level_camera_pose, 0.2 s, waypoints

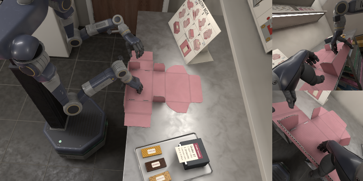R -14 1099 750, -27 96 3, 95 26 19, 84, tips 15 -3 125, 21 96 125, 4 96 125, -12 97 122, -28 97 106. L 12 1043 956, 20 83 -51, -63 51 58, 51, tips 15 -14 125, 21 -80 126, 4 -79 125, -13 -80 122, -28 -82 109. Base. Camera 1130, 2 83 56, 100 -2 0
R497775438473596503595526519084t500500500i500500500m500500500r500500500l500500500 L503761489520583449437551558051t500500500i500500500m500500500r500500500l500500500 B500500500

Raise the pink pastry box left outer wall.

R494778437467594503593532518081m499495503 L497763501536582455437557553050t501499500l500499500 B501500500
